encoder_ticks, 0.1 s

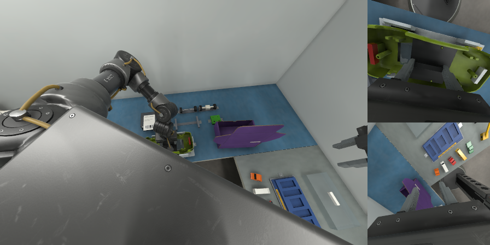R joints 126 55 -125 123 -75 14 55, 430 -380 1220, 0 0 -100, -99 -16 0, 52. L joints 70 30 -126 123 -58 -38 -149, 296 227 907, 0 0 -100, -56 83 0, 69. Torso joints 939. Base. Camera 109 29 1617, 44 22 -87, 45 -89 0
3487,2672,625,3452,1193,2212,2675,52,2849,2391,618,3443,1391,1619,355,69,939,0,0,2048

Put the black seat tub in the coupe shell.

3486,2672,625,3451,1193,2212,2675,52,2844,2388,617,3439,1391,1610,355,59,939,0,0,2048
